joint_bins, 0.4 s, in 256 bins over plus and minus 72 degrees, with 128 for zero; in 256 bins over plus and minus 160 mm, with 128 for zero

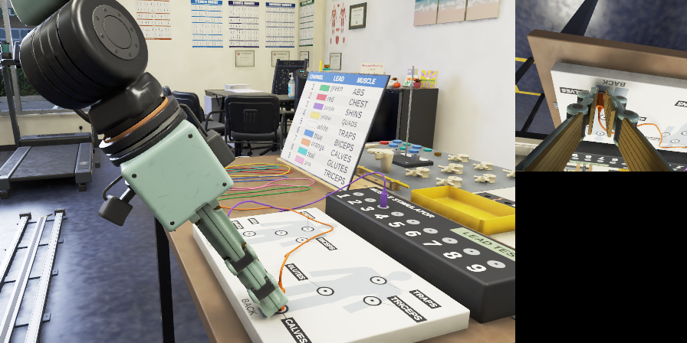R joints 58 55 101 78 28 -130, 626 -671 837, 53 1 -84, -1 100 0, 12. Torso joints 164. Base. Camera 454 -1122 1117, 33 91 -25, 94 -34 0

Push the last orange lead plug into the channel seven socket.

128 128 128 127 128 129 40 128 128 128 128
